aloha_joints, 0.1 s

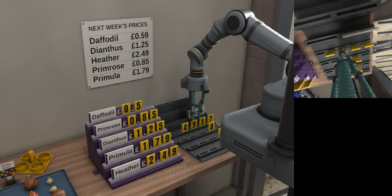R joints 77 -88 56 81 -13 50 -33, 531 -69 84, 1 0 -100, 50 -86 0, 30. Torso joints 823. Base. Camera -351 717 623, 80 -48 -36, -52 -86 -2
[1.343, -1.532, 0.976, 1.414, -0.225, 0.869, -0.569, 0.23, 0.823, 0.000, 0.000, 0.000]

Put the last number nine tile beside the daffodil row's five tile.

[1.344, -1.531, 1.012, 1.409, -0.215, 0.832, -0.561, 0.23, 0.823, 0.000, 0.000, 0.000]
